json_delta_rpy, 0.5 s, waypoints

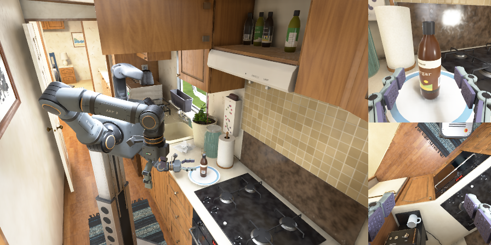R 401 -339 534, 0 0 -100, 0 100 0, 106. L 329 336 111, 91 43 -1, 43 -91 0, 80. Camera 708 -897 1037, -31 85 -42, 94 34 -1

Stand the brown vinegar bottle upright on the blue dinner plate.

{"right": {"position": {"x": -0.3, "y": 0.0, "z": 0.1}, "rotation": {"roll": 0.0, "pitch": -0.1, "yaw": 0.0}}, "left": {"position": {"x": -40.6, "y": -18.6, "z": 21.5}, "rotation": {"roll": 0.1, "pitch": -0.3, "yaw": -0.2}}}
